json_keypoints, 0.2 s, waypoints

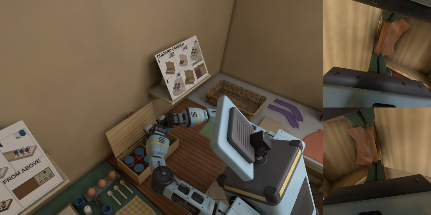R 745 -27 130, 61 0 -80, 80 1 61, 3. L 746 74 132, 60 -14 -79, -80 -1 -60, 3. Base. Camera 82 678 1141, 51 -57 -65, -74 -67 0
{"right": {"points": [672.3, -26.5, 225.6, 735.7, -27.1, 123.0, 754.3, -26.9, 137.2]}, "left": {"points": [674.1, 90.4, 226.5, 736.7, 73.5, 124.9, 755.1, 73.7, 138.8]}, "base": [0.0, 0.0, 0.000]}

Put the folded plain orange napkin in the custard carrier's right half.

{"right": {"points": [677.3, -26.0, 221.6, 739.8, -26.6, 118.4, 760.1, -26.4, 133.9]}, "left": {"points": [679.6, 90.0, 223.4, 741.4, 73.1, 121.2, 761.6, 73.5, 136.5]}, "base": [-0.2, -0.1, 0.000]}
